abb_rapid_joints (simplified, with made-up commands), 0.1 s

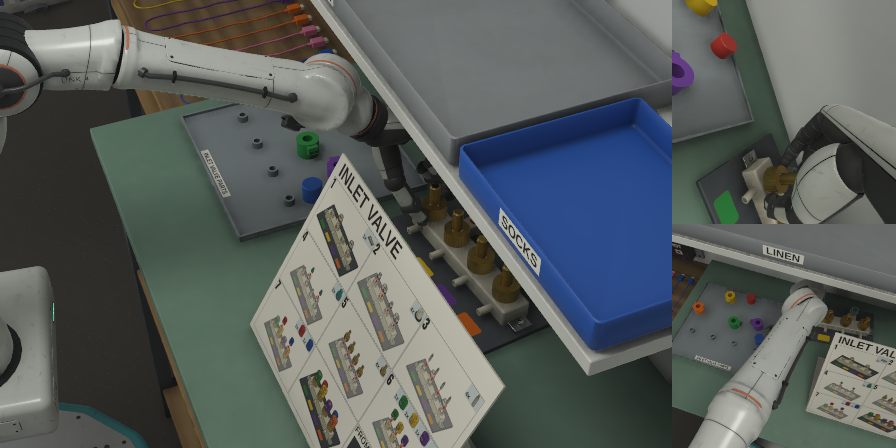R joints -1 22 90 7 28 -63, 786 25 64, 27 -32 -91, 79 62 2, 25, tips 21 34 176, 21 99 178, 8 62 106, -14 58 93, -30 56 84. Torso joints 320. Base. Camera 407 -1131 1130, 14 72 -68, 98 -22 -3
MoveAbsJ [-1.0,21.6,90.4,6.9,28.2,-63.1], v10, fine, tool0;
g_MoveTo 24.9;
Set_thumb [21.0,34.2,176.4];
Set_index [21.4,99.0,178.3];
Set_middle [8.4,61.8,105.8];
Set_ring [-13.8,57.6,93.5];
Set_little [-30.4,55.7,84.4];
Set_torso [320.2];
Set_base [0.0,0.0,0.0];

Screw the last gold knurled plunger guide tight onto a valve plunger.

MoveAbsJ [1.0,22.0,90.1,18.7,31.1,-80.6], v500, fine, tool0;
g_MoveTo 24.4;
Set_thumb [20.9,33.9,176.5];
Set_index [21.9,98.7,178.3];
Set_middle [8.2,62.6,107.4];
Set_ring [-13.9,58.0,92.9];
Set_little [-29.8,55.1,83.7];
